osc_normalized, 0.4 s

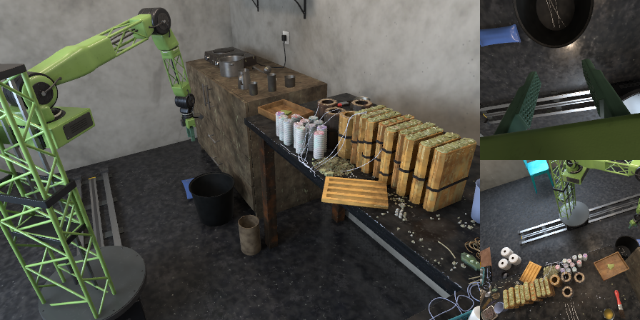R 836 -191 636, 0 -1 -100, -72 -70 1, 61. Base. Camera -859 -1143 1524, 82 31 -49, 31 -95 -8

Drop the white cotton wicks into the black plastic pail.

done
